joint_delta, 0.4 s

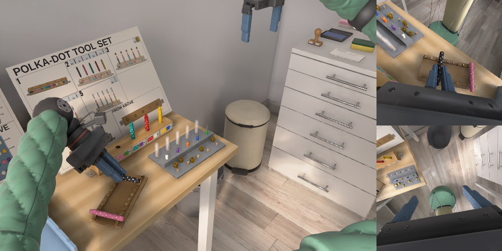R joints 93 34 -63 113 -75 116 -97, 636 -80 308, 0 0 -100, 0 -100 0, 110. L joints 75 64 -75 98 126 -107 -105, 656 387 47, -59 -39 -71, -55 83 0, 11. Torso joints 443. Camera 108 635 620, 61 -53 -59, -65 -76 1

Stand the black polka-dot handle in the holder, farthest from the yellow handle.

R501500500499501500500500 L550517502550425517529489 T499
